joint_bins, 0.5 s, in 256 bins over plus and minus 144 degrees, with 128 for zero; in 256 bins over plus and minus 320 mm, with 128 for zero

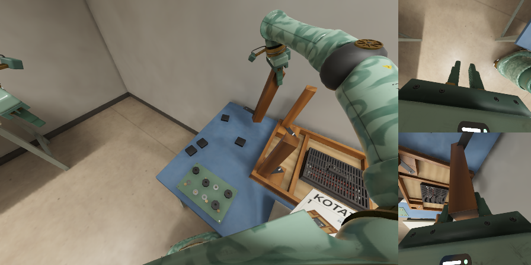R joints 105 35 -99 37 116 -125 -29, 603 -502 340, -14 -42 -90, 95 -30 -1, 44. L joints 102 59 -81 90 120 -113 24, 556 382 358, 21 5 -98, -67 -72 -18, 21. Torso joints 308. Base. Head -15 50. Camera 152 -20 640, 62 -17 -77, -26 -97 0

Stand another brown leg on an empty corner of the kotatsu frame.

128 129 128 129 128 128 128 77 128 128 128 129 128 128 129 48 128 124 124 128 128 128
